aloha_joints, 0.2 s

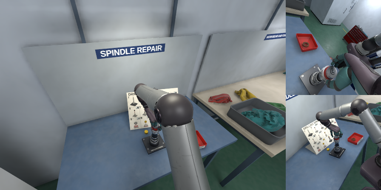R joints -26 39 -4 73 -13 101 155, 499 122 206, 0 0 -100, -67 -74 0, 50, tips 15 14 125, 24 79 126, 6 80 126, -10 42 58, -22 41 53. Torso joints 663. Base. Camera 30 162 764, 81 7 -58, 8 -100 0
[-0.448, 0.687, -0.071, 1.276, -0.230, 1.761, 2.707, 0.52, 0.015, 0.014, 0.125, 0.024, 0.079, 0.126, 0.006, 0.080, 0.126, -0.010, 0.042, 0.058, -0.022, 0.041, 0.053, 0.663, 0.000, 0.000, 0.000]

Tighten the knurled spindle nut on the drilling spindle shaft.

[-0.482, 0.625, -0.040, 1.379, -0.380, 1.647, 2.507, 0.54, 0.015, 0.013, 0.125, 0.024, 0.080, 0.126, 0.006, 0.081, 0.125, -0.010, 0.041, 0.063, -0.021, 0.039, 0.057, 0.663, 0.000, 0.000, 0.000]
